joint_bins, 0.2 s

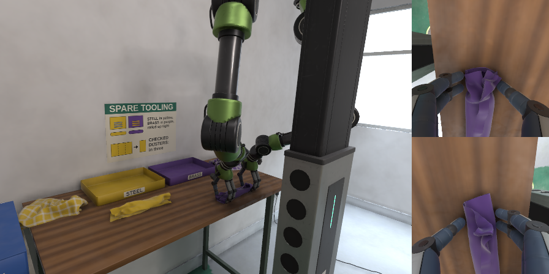R joints -27 -32 101 -29 -36 -134, 275 -157 860, 0 0 -100, -100 0 0, 51, tips 0 -35 146, 12 33 146, -12 33 146. L joints -58 -20 94 -40 -58 -104, 267 31 860, -1 0 -100, 100 0 -1, 55, tips 0 37 145, 12 -36 147, -12 -35 146. Torso joints 839. Base. Camera -430 777 1344, 73 -66 -21, -66 -75 4

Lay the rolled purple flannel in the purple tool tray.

128 128 127 128 129 128 104 128 128 128 128 128 128 128 128 128 128 128 127 128 129 128 112 128 128 128 128 128 128 128 128 128 128 128 128 128
